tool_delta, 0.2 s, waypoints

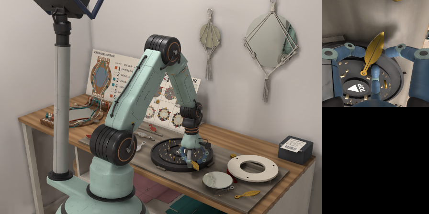R 122 908 1545, 3 100 -6, -97 1 -23, 42, tips 0 -29 132, 25 15 133, -25 14 132. Base. Camera 950, -1 38 92, 100 2 0

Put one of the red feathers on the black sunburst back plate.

R500500491499499500502t500499500i502501500m498501500 B500500500
